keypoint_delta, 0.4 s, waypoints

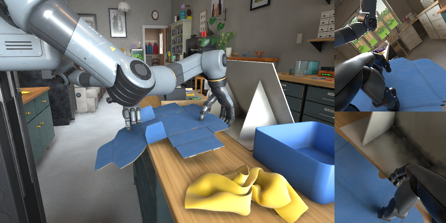R 168 251 753, -39 91 -14, 85 42 33, 72, tips 17 1 123, 27 89 125, 6 89 125, -16 89 121. L -145 295 766, 12 90 -42, -26 44 86, 25, tips 17 -18 107, 27 -75 109, 6 -44 75, -13 -40 67. Base. Camera 1096, 0 27 96, 100 1 0

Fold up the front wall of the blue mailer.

R499512503477466490454490481t500505501i500500500r500501500 L500501501499502502502498494t500500500i500500500m500500499r500500500 B500500500
